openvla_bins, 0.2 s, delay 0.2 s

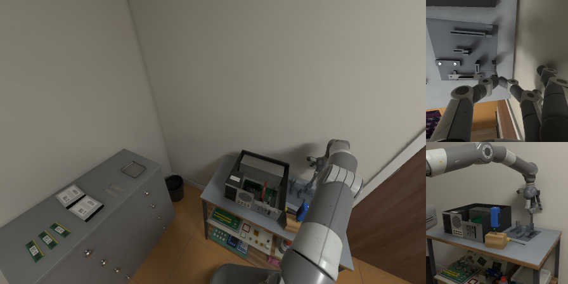R 691 230 954, 7 72 69, 52 -62 59, 0, tips 0 -8 174, 30 91 178, 0 10 178, -30 95 178. Base. Camera 1701, 0 -80 -61

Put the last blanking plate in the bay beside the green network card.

128 118 120 128 128 128 0 128 128 128 128 127 128 128 128 128 128 126 129 128 128 128
